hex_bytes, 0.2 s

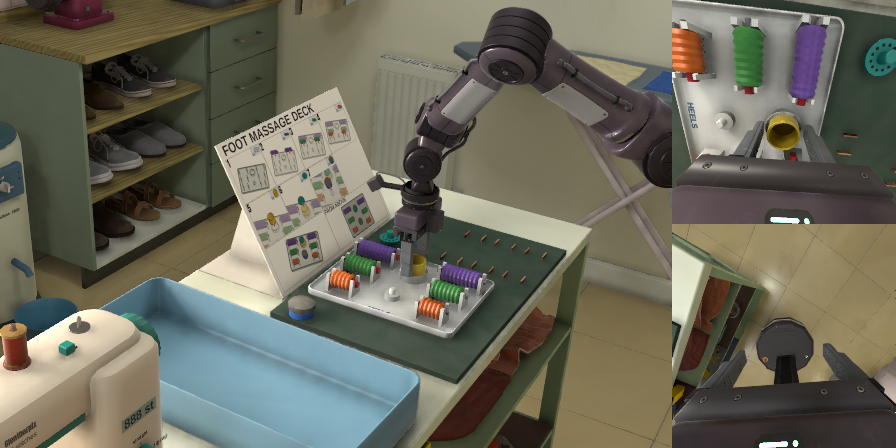R 758 761 1716, 0 100 0, 100 0 9, 110. L 184 848 1578, 1 100 -1, 48 0 88, 57. Base. Camera 897, 2 44 90, 100 -5 0

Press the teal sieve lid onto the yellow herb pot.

8008008008008008000007FD8027F78008008007C5800800800
